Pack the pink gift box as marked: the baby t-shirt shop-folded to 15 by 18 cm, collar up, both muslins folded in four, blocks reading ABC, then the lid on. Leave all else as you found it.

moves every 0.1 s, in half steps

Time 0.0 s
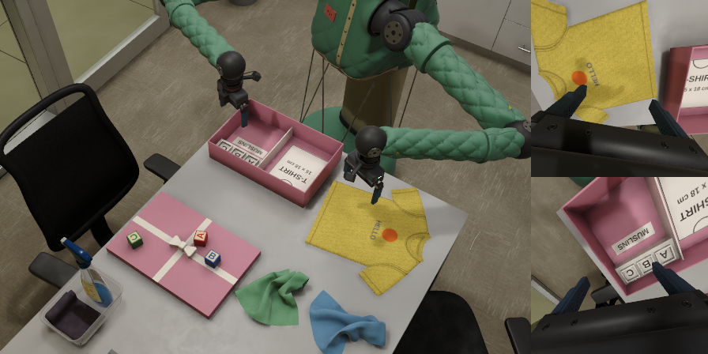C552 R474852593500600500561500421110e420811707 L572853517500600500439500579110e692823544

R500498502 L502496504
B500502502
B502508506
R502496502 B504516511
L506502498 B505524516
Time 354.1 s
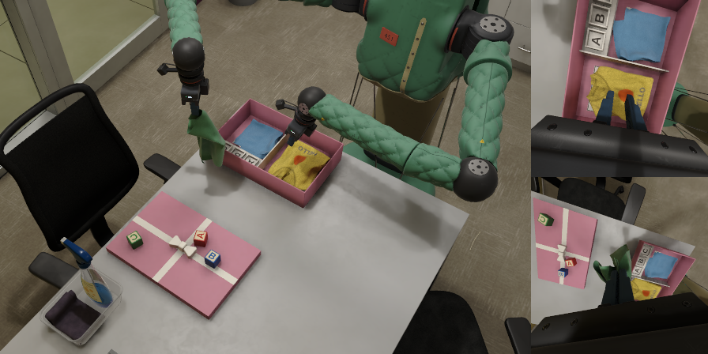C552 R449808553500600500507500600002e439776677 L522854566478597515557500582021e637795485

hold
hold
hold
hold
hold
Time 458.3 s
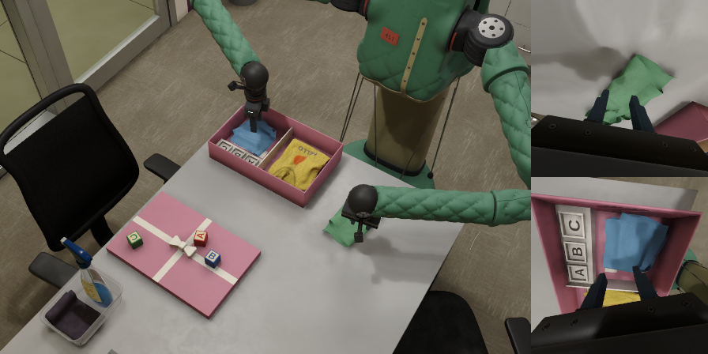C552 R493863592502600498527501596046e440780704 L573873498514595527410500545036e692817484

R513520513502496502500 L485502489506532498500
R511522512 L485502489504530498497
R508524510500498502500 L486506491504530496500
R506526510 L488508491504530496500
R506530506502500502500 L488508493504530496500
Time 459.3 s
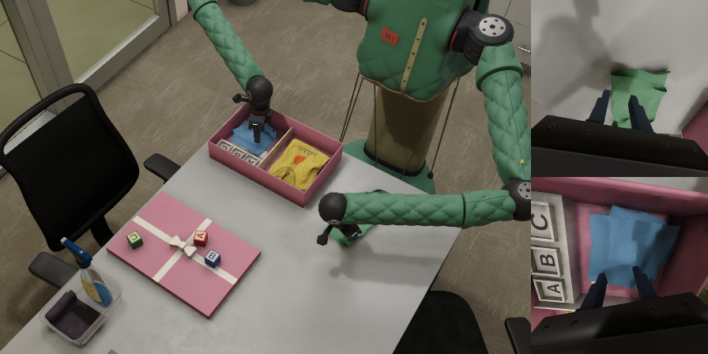C552 R495881595500600500525500597046e440786701 L566879494535591521447500585033e672813482

R502520500 L498508500502512498500e472494499
R502510500 L500504500500508500500e478490499
R502502500 Le488496501
hold
L502498502500500500500
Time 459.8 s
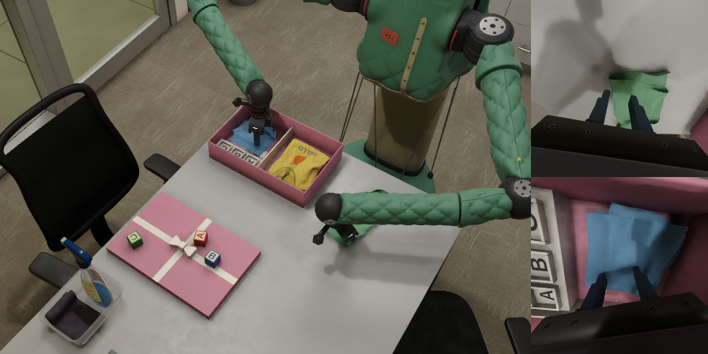C552 R495884595500600500525500597046e439786700 L565880494537591519453500588033e670810482

hold
hold
hold
R502500502
R502508502
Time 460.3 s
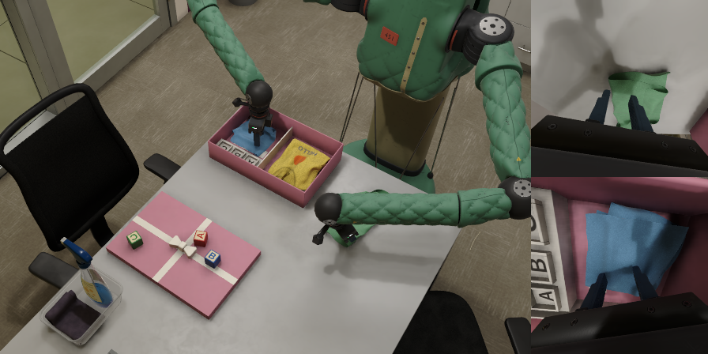C552 R495885595500600500525500597046e439787700 L565880494537591519453500588033e670810482

R502510500
R504504500
R504500500
hold
R502498502
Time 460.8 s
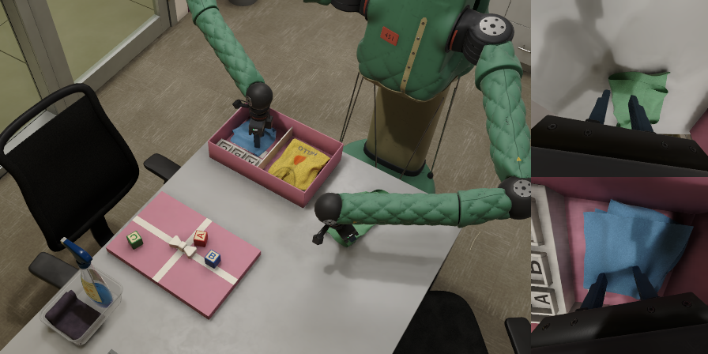C552 R495886595500600500525500597046e439787699 L565880494537591519453500588033e670810482

R502500502
R502500500
R504500498500498500497
R508500496500496500496
R512500493498494500500
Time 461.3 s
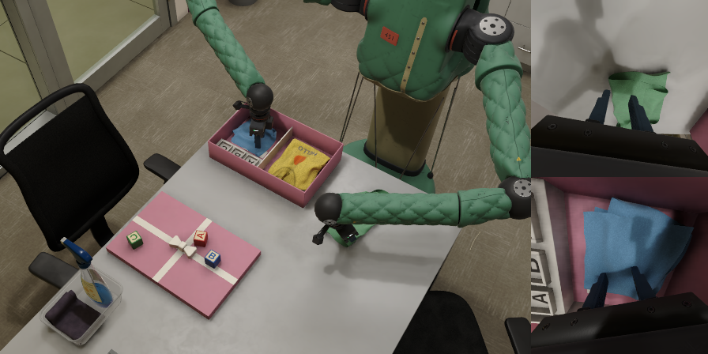C552 R496887594500600500523500597042e439788698 L565880494537591519453500588033e670810482

R514500491498494500503
R514498489500494500500
R516498489500494500500
R516500489500494500500
R512500493500494500500
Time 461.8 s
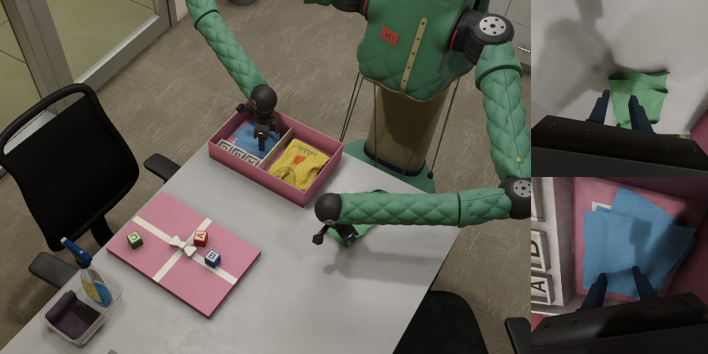C552 R499887591500600500517500599045e439788694 L565880494537591520453500588033e670810482

R510498496
R508498498500498500500
hold
hold
hold
R502494500
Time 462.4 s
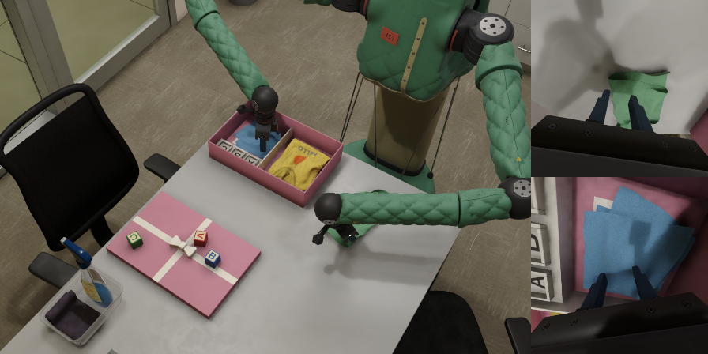C552 R500887591500600500516500599045e439788692 L565880494537591519453500588033e670810482

R502490500500500502497
R502480502500498504496
R500472502500498506500
R492468502500496510500
R480470505501494516500
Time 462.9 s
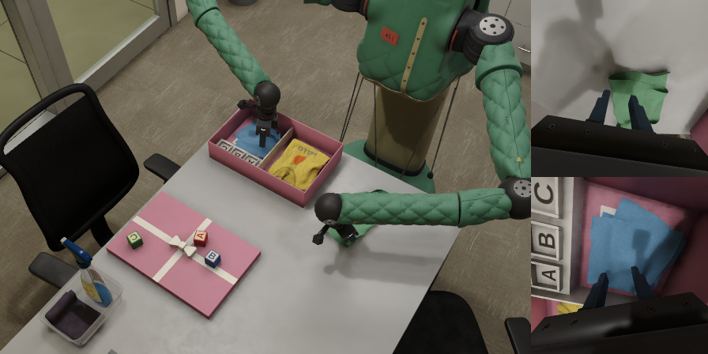C552 R498881591494600500513501599041e439786693 L565880494537591519453500588033e670810482

R468476508503494518500
R460482510503494518500
R458488510501494518500e500488504
R456494510501494520500
R456498510503494522500
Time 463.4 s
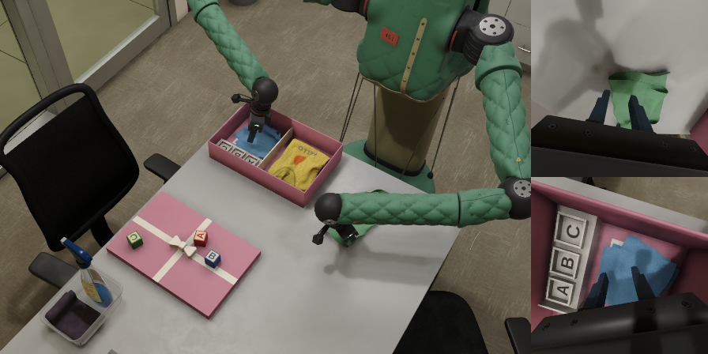C552 R486878594476597501507501600041e439783696 L565880494537591519453500588033e670811482

R462502510503494522497
R470504507501494518497
R476506507501494516497
R486506507501496512500
R492502502500498508500
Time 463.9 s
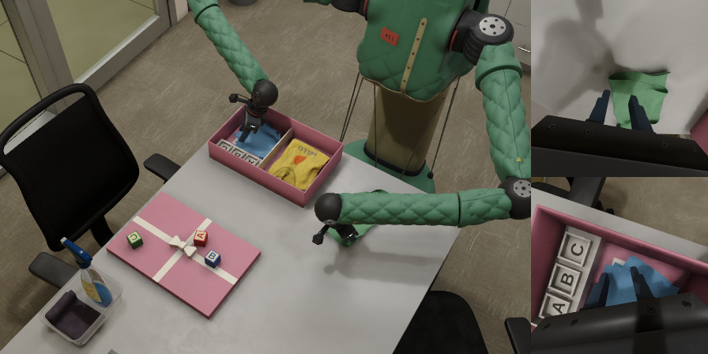C552 R479880596463593500502501600038e439784696 L565880494537591519453500588033e670811482

hold
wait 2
R502498502
R502498502500498502500
R500498502500496504500
R498496502502494504500
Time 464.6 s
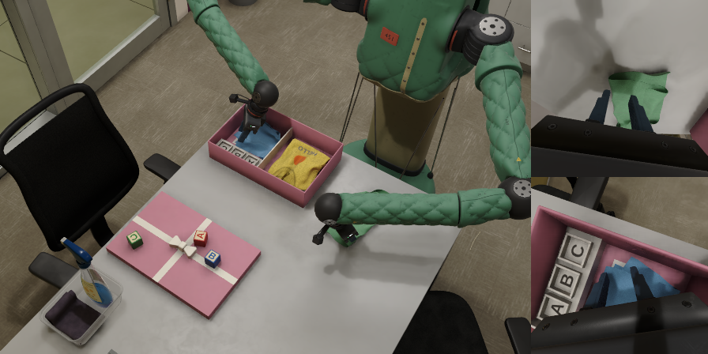C552 R479881596461592500501500600038e439784696 L565880494537591519453500588033e670811482

R494496502502490506500e499494488
R494498502500488510500
R494500504499486512500
R492504504498486510500
R492504502498488510500
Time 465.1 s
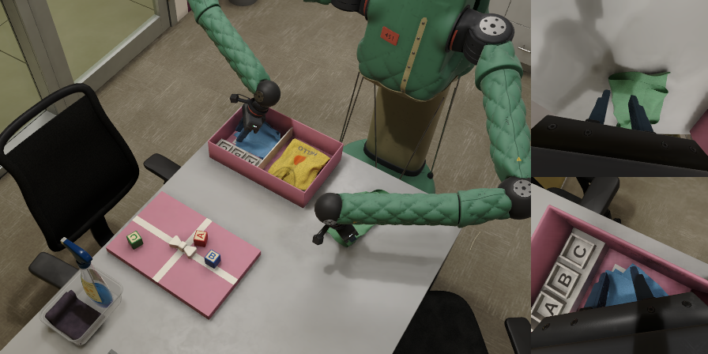C552 R476881596454589495490500599038e439784697 L565880494537591520453500588033e670810482

R496504502498490508500
R498506500498490508500e498514498
R498506500498492506500
R498508502498496504500e500520498
R500506502498498504500e498522498
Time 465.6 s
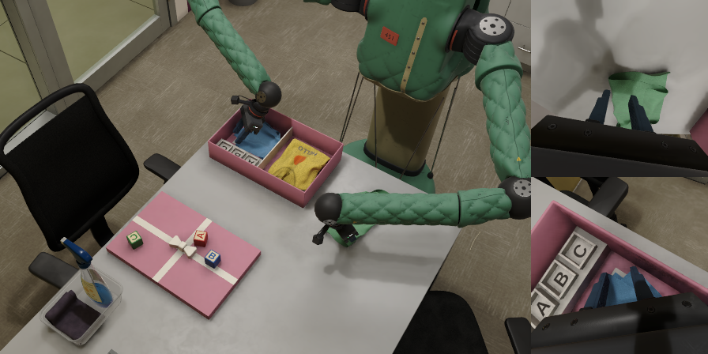C552 R475884596449586491482500598038e439787699 L565880494537591519453500588033e670810482

R502504502498498502500
R502500500
hold
R502498500500500502497
hold
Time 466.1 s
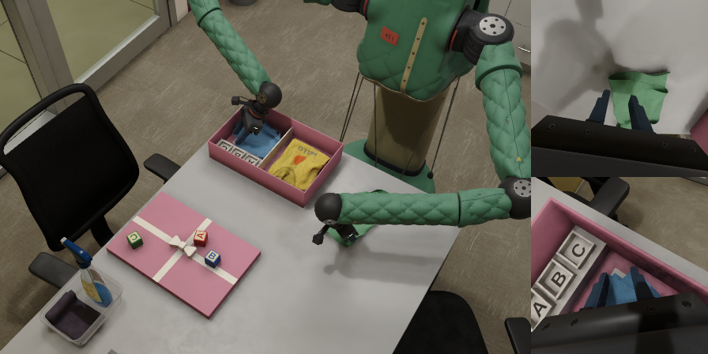C552 R475885596448585489481501598038e439789699 L565880494537591519453500588033e670810482

R502498502500500500500
hold
hold
R502496500
R502498500
R502500500500500500503
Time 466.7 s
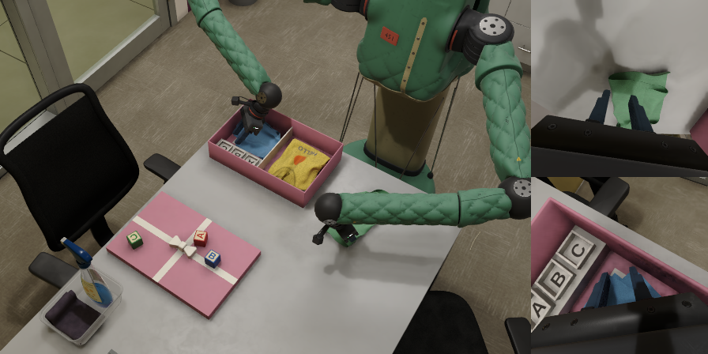C552 R474885596448585489481501598035e439789699 L565880494537591519453500588033e670810482

hold
R502500502
R502500502
R502500500500500500497
R504500500
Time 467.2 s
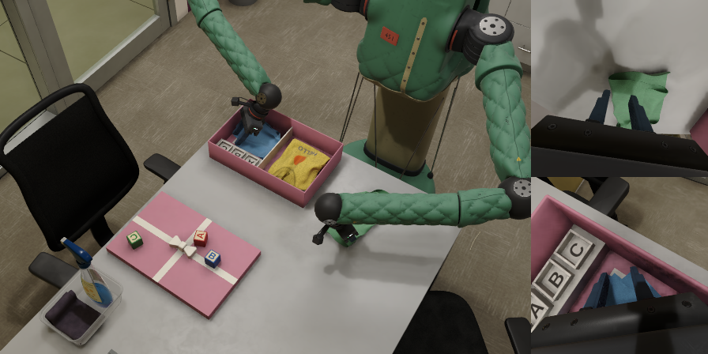C552 R474886596448585489481501598036e439789699 L565880494537591519453500588033e670810482

hold
R502502502
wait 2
R502502500500500500503
R502502500500500500497
hold
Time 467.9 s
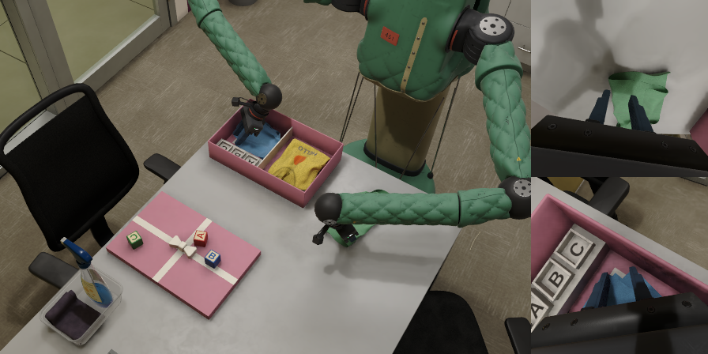C552 R475886596448585490481501598033e439789699 L565880494537591519453500588033e670811482

R502500498500500500495
R502502496
R504502496500500500496
R504500496
R504500496498500500495
